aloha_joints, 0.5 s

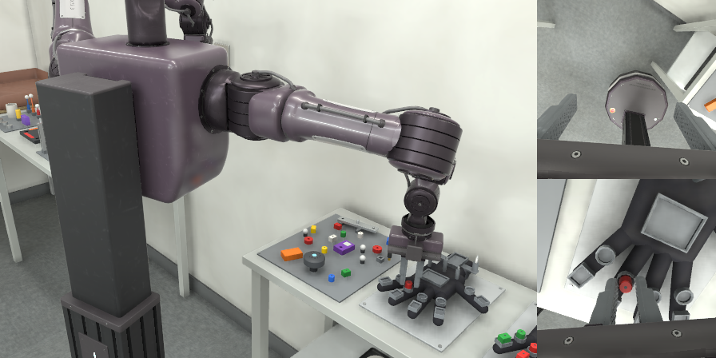R joints 91 96 -118 106 -63 -7 86, 314 -485 72, 0 0 -100, 21 -98 0, 20. L joints 143 37 -130 110 -73 36 162, 454 198 360, 0 0 -100, 15 -99 0, 110. Torso joints 798. Base. Camera -679 -684 747, 79 45 -41, 50 -87 1
[2.500, 0.649, -2.275, 1.918, -1.271, 0.635, 2.828, 1.00, 1.594, 1.670, -2.068, 1.842, -1.107, -0.128, 1.502, 0.18, 0.798, 0.000, 0.000, 0.000]

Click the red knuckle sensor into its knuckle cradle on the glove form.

[2.500, 0.650, -2.275, 1.918, -1.271, 0.634, 2.828, 1.00, 1.603, 1.686, -2.046, 1.855, -1.138, -0.127, 1.501, 0.00, 0.799, 0.000, 0.000, 0.000]
